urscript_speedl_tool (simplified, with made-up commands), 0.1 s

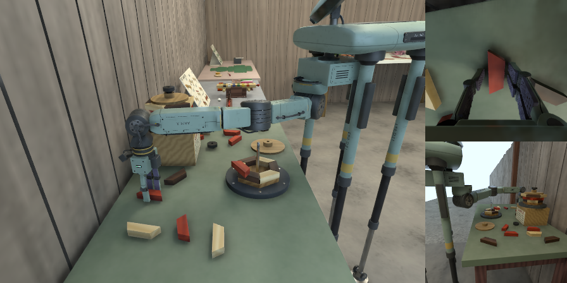R -228 506 722, 0 100 0, 22 0 98, 47. Base. Camera 531, -2 42 91, 100 4 0

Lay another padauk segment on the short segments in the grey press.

speedl(in_tool([0.001, -0.003, 0.007, 0.00, 0.00, 0.00]), a=5)
rq_move(155)
set_base([0.000, 0.000, 0.00])
